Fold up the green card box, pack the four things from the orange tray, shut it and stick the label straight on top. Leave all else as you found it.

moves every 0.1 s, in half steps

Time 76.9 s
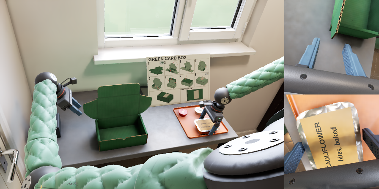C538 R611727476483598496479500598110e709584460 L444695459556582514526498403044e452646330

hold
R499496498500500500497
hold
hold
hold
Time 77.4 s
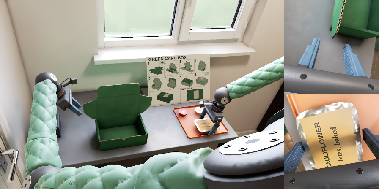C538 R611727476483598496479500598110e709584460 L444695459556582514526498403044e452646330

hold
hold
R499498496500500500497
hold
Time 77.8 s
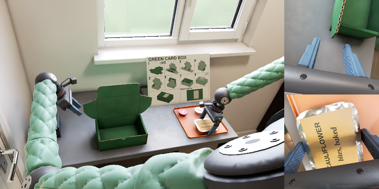C538 R611727476483598496479500598104e709584460 L444695459556582514526498403044e452646330

R501496497500500500497
R501496497
R499496496500500500497
hold
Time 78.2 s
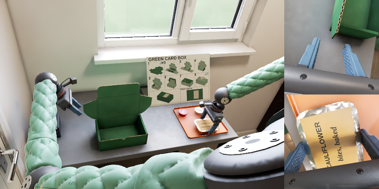C538 R611727476483598496479501598098e709584460 L444695459556582514526498403044e452646330

R499498498502500499497
hold
R501496496500500500497
hold
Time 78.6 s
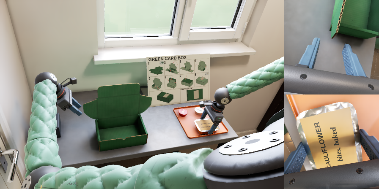C538 R611727476483598496479500598094e709584460 L444695459556582514526498403044e452646330

R499482498
R499458498
R499432496e509468501
R497414497e518464497
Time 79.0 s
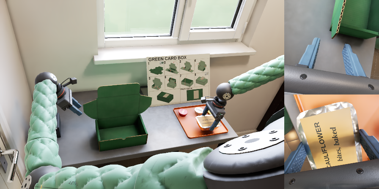C538 R611718476483598496479500598094e712580459 L444695459556582514526498403044e452646330

R481412493500508500500e510472499
R460426487500520500500e490486507
R440448483500528500500e464500520
R429474480500534500500e446512528
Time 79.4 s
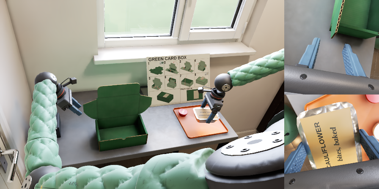C538 R603705474482598498491500600094e714575460 L444695459556582514526498403044e452646330

R425492482499536498500e434524531
R424496478500538500500e432526530
R428496477500536500500
R426494477500536500500
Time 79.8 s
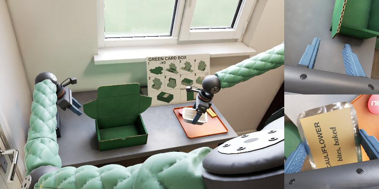C538 R585704470483599503522500597094e702580465 L444695459556582514526498403044e452646330

R424496478500538500500
R426498479500538500500e425534521
R426496479501536502500e422530520
R426496479501536502500e424530518
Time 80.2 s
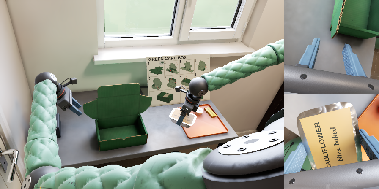C538 R569704465484598508548501587094e689586469 L444695459556582514526498403044e452646330

R426496479500536500500e419534515
R426496479500536500500e416536512
R424498478502536499500e415536510
R422496478500536500500e412536507
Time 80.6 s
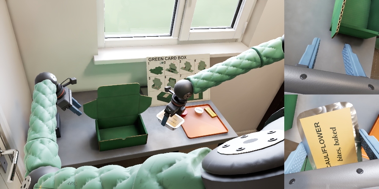C538 R552704461488599512571500571094e673593471 L444695459556582514526498403044e452646329

R413496477500536500500e403536505
R405496477500534500500e396538501
R399496477501532502500e388538497
R397494480501528502500e387532494
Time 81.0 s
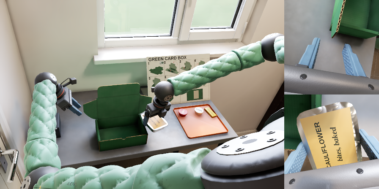C538 R531704457491599514586501551094e653599471 L444695459556582514526498403044e452646329

R397496480500522500500e388530489
R395496480500518500500e386528485
R398496484502516499500e389526480
R397494484503516501500e390524476
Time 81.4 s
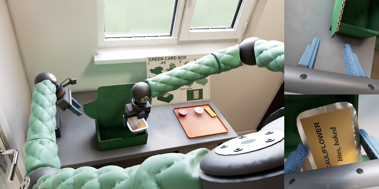C538 R508704453494599516592500538094e631605469 L444695459556582514526498403044e452647329

R401494485501516502500e395522472
R401496485501516502500e393522466
R412500488501514502500e403522465
R437512494500510500500e423522468
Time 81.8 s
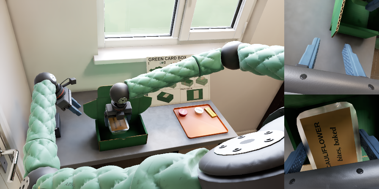C538 R488705451495599516596500528094e610608463 L444695459556582514526498403044e452646329

R466516500500506500500
R490506501
hold
hold
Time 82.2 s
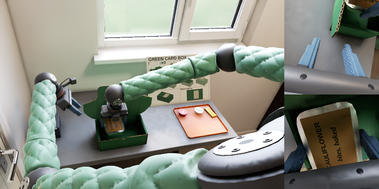C538 R485707451496599516597500526094e606610461 L444695459556582514526498403044e452647329

hold
hold
hold
R504496501
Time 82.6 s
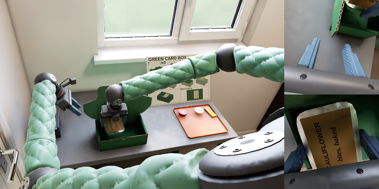C538 R485707451496599517597500526094e605610461 L444695459556582514526498403044e452646329

R504496501
hold
hold
hold
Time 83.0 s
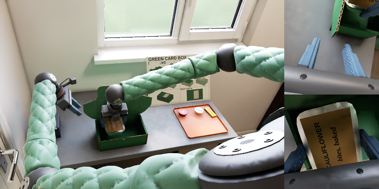C538 R485707451495599517597500526094e606610461 L444695459556582514526498403044e452646329

R504518499
R502542499
R503558501
R503558503e478534476
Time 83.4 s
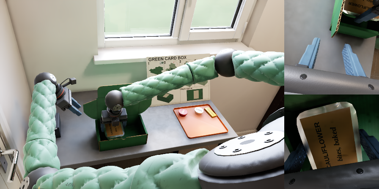C538 R485718452496599516597500526094e605615458 L444695459556582514526498403044e452646329

R504552501e478528477
R502536499
R503526497
R504516501
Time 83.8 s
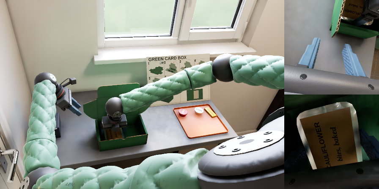C538 R485726452496599516597500526094e603619455 L444695459556582514526498403044e452647329

R500508508
R497502511
R500500508
hold
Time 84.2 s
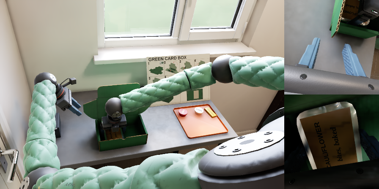C538 R485727454496599516597500526094e602620454 L444695459556582514526498403044e452646329

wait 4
R504494499
hold
hold
hold
R502496499500500500510
hold
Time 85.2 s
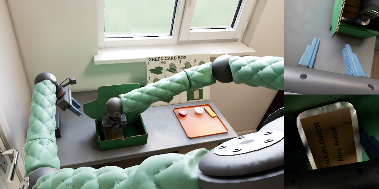C538 R485727454496599517597500526094e603620455 L444695459556582514526498403044e452646329

hold
hold
R503484497
R505460494
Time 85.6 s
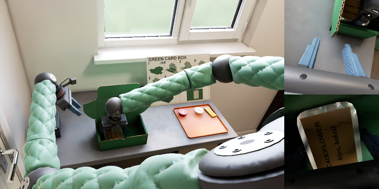C538 R485726453496599516597500526104e603619455 L444695459556582514526498403044e452646329

R506434492e498472515
R507414489e500460521
R522416489e515464522
R549430495e539470525
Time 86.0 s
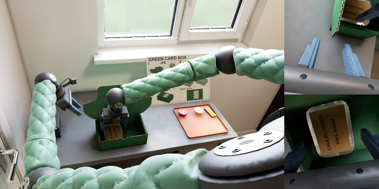C538 R487710452495598517597500526104e607611461 L444695459556582514526498403044e452647329

R576458503497500499500e563480526
R595480510e577490524
R605496513497500499500e584498520
R605498513e583496516
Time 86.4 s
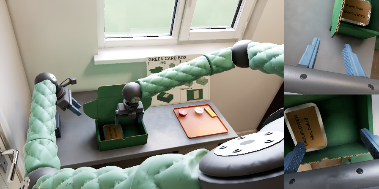C538 R506705454496599516597500526104e625607467 L444695459556582514526498403044e452647329

R602496512497500499500e584494513
R604496511e587492510
R605498515497500499500e588490508
R603498520497500499500e585488505
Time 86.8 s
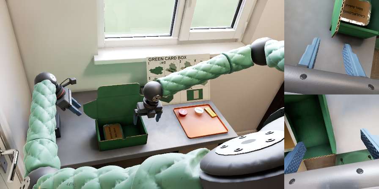C538 R528705457496599514597500526104e646604470 L444695459556582514526498403044e452646329

R603502526497500499500e584488501
R601504533497500499500e583490497
R597506541497500499500e579486496
R592508547e572486494
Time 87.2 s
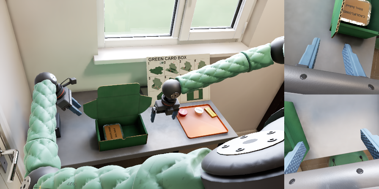C538 R549706464497599512596500526104e666600470 L444695459556582514526498403044e452646329

R590508552498500501500e568486491
R588508552e562484491
R588510554497500499500
R586510553
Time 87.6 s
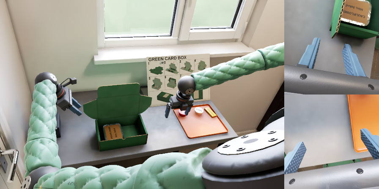C538 R568708476496599511596501526104e683596468 L444695459556582514526498403044e452646329

R586510553
R588510554499500498500e546486488
R586508553e541484489
R584506553498500501500e538488488
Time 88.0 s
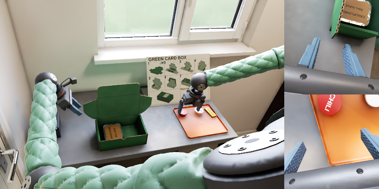C538 R587711489497599510596500527104e697592464 L444695459556582514526498403044e452646329

R583508551e536494487
R584508553499500498500e528492489
R578508547499500498500
R563504539
